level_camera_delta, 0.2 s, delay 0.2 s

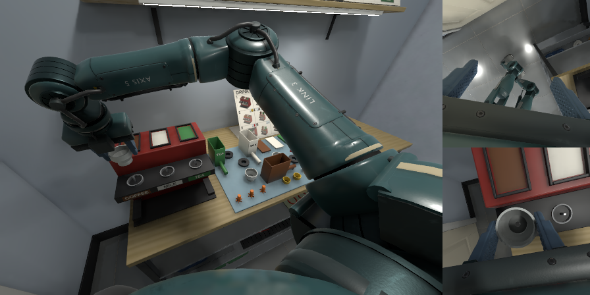R -268 260 309, -13 93 35, 92 -1 38, 53. L -505 179 -52, 1 100 1, 27 -1 96, 110. Base. Head -34 38. Camera 529, 0 62 79, 100 0 0

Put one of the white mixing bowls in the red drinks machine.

R503532495500500500490 L500500500 B500500500 E501500
